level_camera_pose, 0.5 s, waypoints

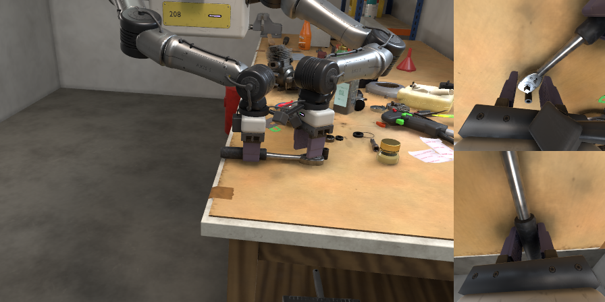R 71 429 907, -1 100 0, -4 0 -100, 30. L 202 402 888, 0 100 0, -44 0 90, 40. Camera 446, 1 42 91, 100 -3 0
R518607477499600500496500400030 L550600472500600500456500590040

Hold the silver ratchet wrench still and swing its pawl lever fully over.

R518607477500600500496500400001
